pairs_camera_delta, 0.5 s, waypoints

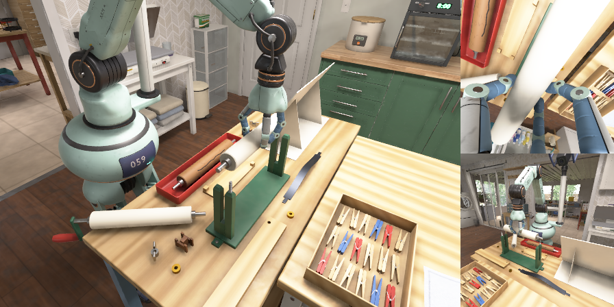R 83 -35 675, -5 83 55, 82 35 -45, 41, tips 0 -46 147, 17 12 144, -15 12 144. Base. Camera 598, 2 -81 -58

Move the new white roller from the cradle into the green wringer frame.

position x=+3 y=+94 z=+62 rotation rx=+2.2 ry=+1.4 rz=-1.1 grip=-15 thumb thumb_x=+0 thumb_y=+27 thumb_z=-7 index index_x=-1 index_y=-17 index_z=-4 middle middle_x=+1 middle_y=-17 middle_z=-4 | base forward=+0 left=+0 turn_left=+0.0
